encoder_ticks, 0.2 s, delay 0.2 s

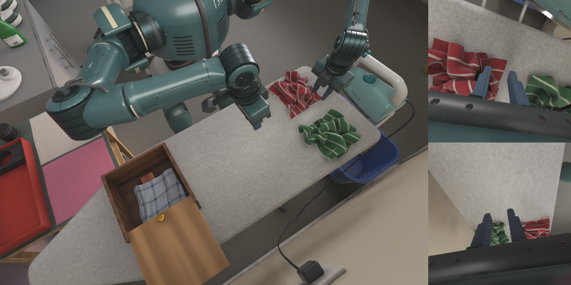R joints 110 28 -92 103 -72 81 -12, 425 -28 291, 7 21 -98, -100 5 -6, 28. L joints 109 63 -114 114 97 -82 -36, 401 286 155, -4 0 -100, 100 8 -4, 30. Torso joints 355. Base. Camera 660 -255 813, -40 19 -90, 52 85 -6
3303,2363,1007,3218,1231,2970,1913,28,3289,2763,746,3350,3148,1120,1636,30,355,0,0,2048

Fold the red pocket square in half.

3242,2189,986,3114,1205,2875,1975,28,3289,2763,746,3350,3148,1122,1636,30,356,0,0,2048
